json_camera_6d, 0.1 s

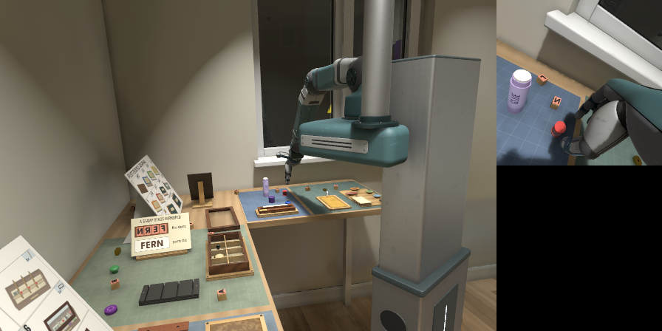R 199 77 1549, -12 97 22, 6 -21 98, 21, tips 15 22 124, 15 72 125, 6 43 75. Base. Camera 503, -5 -98 -21
{"arm": {"position": [0.199, 0.077, 1.549], "rotation": [-0.991, -0.133, 0.034, 0.062, -0.212, 0.975], "gripper": 0.021, "thumb": [0.015, 0.022, 0.124], "index": [0.015, 0.072, 0.125], "middle": [0.006, 0.043, 0.075]}, "base": [0.000, 0.000, 0.000]}

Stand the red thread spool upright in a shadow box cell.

{"arm": {"position": [0.202, 0.080, 1.551], "rotation": [-0.991, -0.133, 0.030, 0.059, -0.216, 0.975], "gripper": 0.021, "thumb": [0.015, 0.021, 0.124], "index": [0.015, 0.072, 0.125], "middle": [0.006, 0.043, 0.075]}, "base": [0.000, 0.000, 0.000]}
